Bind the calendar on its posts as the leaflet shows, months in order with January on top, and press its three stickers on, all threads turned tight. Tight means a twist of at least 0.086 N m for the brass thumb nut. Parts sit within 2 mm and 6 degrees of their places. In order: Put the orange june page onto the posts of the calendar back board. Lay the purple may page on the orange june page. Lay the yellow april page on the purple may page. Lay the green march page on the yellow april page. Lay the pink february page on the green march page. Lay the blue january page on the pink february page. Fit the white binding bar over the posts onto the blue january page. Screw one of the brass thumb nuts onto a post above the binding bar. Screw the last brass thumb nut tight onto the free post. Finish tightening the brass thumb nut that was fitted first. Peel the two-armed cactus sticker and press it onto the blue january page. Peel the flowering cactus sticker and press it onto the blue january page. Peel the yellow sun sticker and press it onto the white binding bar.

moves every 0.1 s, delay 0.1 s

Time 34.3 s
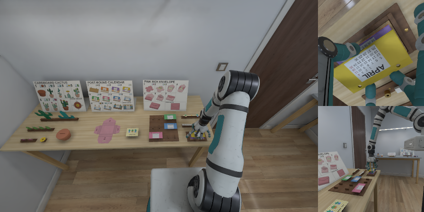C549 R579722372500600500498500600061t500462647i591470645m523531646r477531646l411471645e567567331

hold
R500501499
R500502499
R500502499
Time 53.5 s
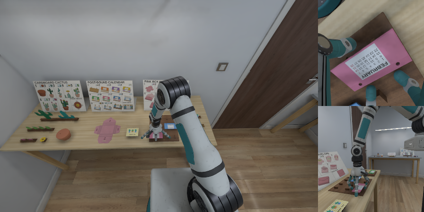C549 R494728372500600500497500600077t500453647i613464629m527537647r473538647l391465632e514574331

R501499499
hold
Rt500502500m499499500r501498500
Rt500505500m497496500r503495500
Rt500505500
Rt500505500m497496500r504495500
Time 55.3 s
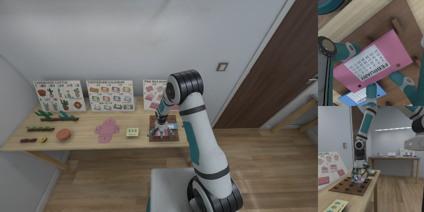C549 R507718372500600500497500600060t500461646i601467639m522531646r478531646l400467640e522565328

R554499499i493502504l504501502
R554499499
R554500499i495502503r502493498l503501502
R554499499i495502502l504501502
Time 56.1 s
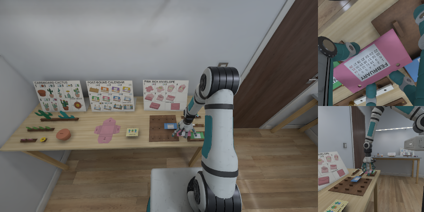C549 R553718372499600500497500600060t500461647i590471645m522531646r478531646l408470644e549562330

R552500499
R547502499
R539504499
R526507499
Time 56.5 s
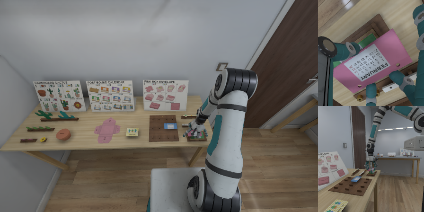C549 R574719372499600500497500600060t500461647i589471645m522531646r478531646l409470645e562564329

R513510499
R504507499500500499500
R501502499
hold
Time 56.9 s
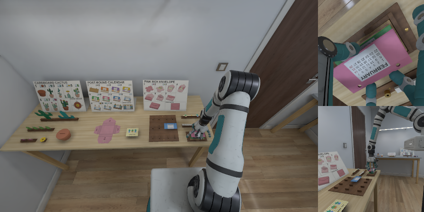C549 R579722372500600500497500600060t500461647i589471645m522531646r478531646l409471645e567567331

hold
hold
Rm498494498r501493498l501501500
R499499499
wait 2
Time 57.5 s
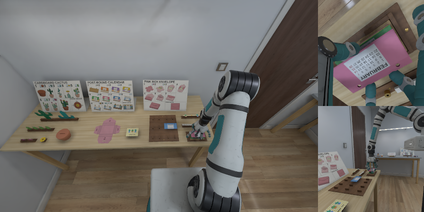C549 R579722372500600500497500600060t500461647i589471645m522531646r478530646l411471645e567567331

hold
R500500500
R500501500500499500500
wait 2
R500500499
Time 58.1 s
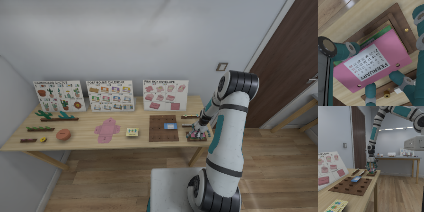C549 R579723372500600500497500600060t500461647i589471645m522531646r477530646l411471645e567567331

R500502499
R500503499
R501502500
Rt500509497m499494498r502494499
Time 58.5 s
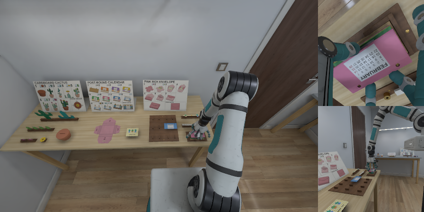C549 R579724372500600500497500600060t500461647i589471645m522531646r477530646l411471645e567568332

hold
R500499499
hold
hold
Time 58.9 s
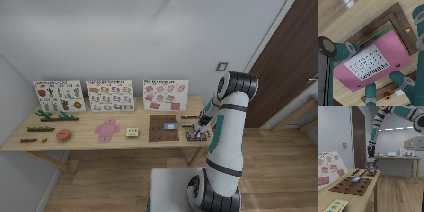C549 R579724372500600500497500600060t500461647i589471645m522531646r477530647l411471645e567568332

R500500499
R501501499
R501501500
R500501500
R499501499
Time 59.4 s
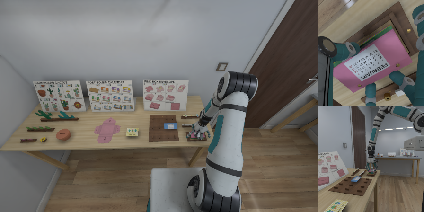C549 R579725372500600500497500600060t500461647i589471645m522531646r477530647l411471645e567569332

R499501498
R500501498
hold
R501501499
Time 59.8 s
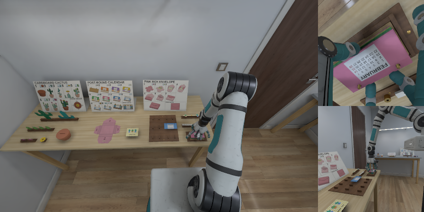C549 R579725372500600500497500600060t500461647i589471645m522531646r477530647l411471645e567569332

R501501499
R500502499
R500503500
R500503499
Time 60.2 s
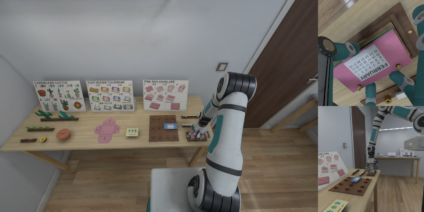C549 R579726372500600500497500600060t500461647i589471645m522531646r477530647l411471645e567570333

R500503499
hold
hold
hold
Rt500505498m500497499r501497499
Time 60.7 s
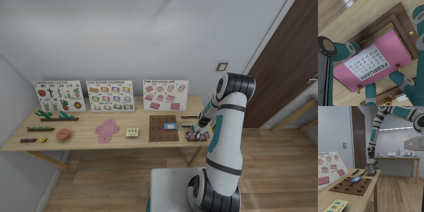C549 R579727372500600500497500600060t500461647i589471645m522531646r478530647l411471645e568571334

Rt500501500m500499500r500500501
Rt500499500m500501500r500501500
Rm501501500r499501500
Rt500499500
Rt500499500m501501500r499501500
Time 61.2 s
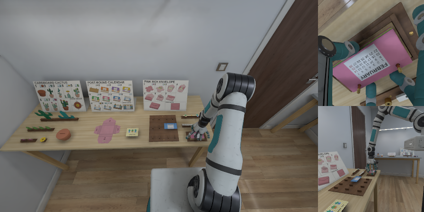C549 R579727372500600500497500600063t500459647i589471645m523532646r477532647l411471645e567571334

Rt500495500i502499499m503504500r497504500l498499499
Rt500494500i512496493m504505501r495506500l489496494
Rt500496500i515495491r496505500l484494491
Ri515495490l485495490
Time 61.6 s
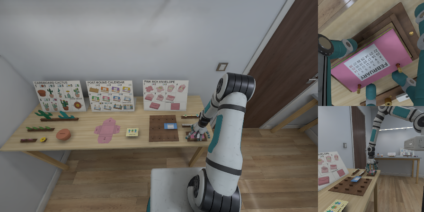C549 R579728372500600500497500600073t500454647i594469643m526536646r474536647l405469642e568571334

Ri514496490l488496491
Ri510497492l495498495
R500493499i507498494
R499483500
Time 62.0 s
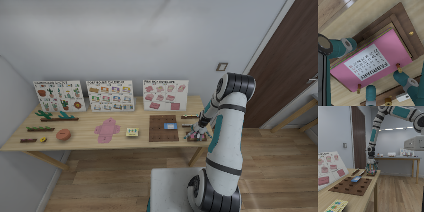C549 R579727372500600500497500600076t500454647i611464631m527537647r472537647l394466635e567571334

R489477504i503499497
R475477510i502499498
R462484515
R454492518i504499496
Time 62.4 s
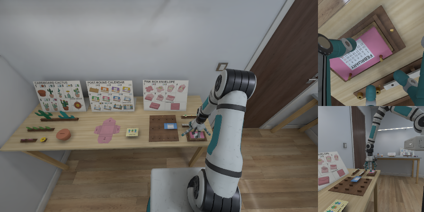C549 R572718375500600500497500600076t500454647i610464632m527537647r472538647l395465636e563565331

R450498520
R450499521
R451499520
R451499520
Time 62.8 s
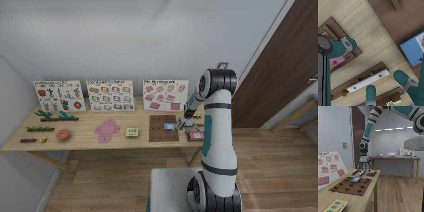C549 R551718384501600500497500600076t500454647i610464631m527537647r472538647l395465636e550566333

R452500519
R456501518
R465503514
R478508509
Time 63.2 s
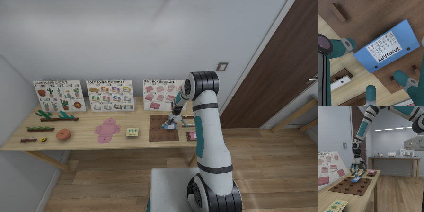C549 R531718392501600500497500600076t500454647i611464631m527537647r472538647l395465636e539570335

R489508504
R496504501
hold
R501499499500500501500
